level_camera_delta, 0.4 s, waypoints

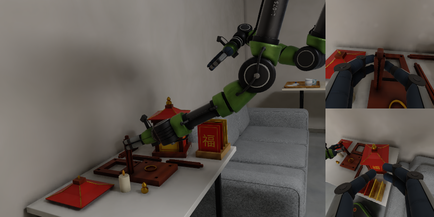R 233 82 1369, -76 64 8, 10 0 99, 13, tips 0 -16 145, 12 14 146, -12 14 146. L -163 343 1071, -84 35 42, 46 3 89, 14, tips 0 15 144, 12 -16 145, -12 -16 146. Base. Camera 1299, -2 19 98, 100 8 0

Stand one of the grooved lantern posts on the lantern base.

R500500500500500500501t500500500i500500500m500500500 L500500500500500500507t500504500i500496500m500496500
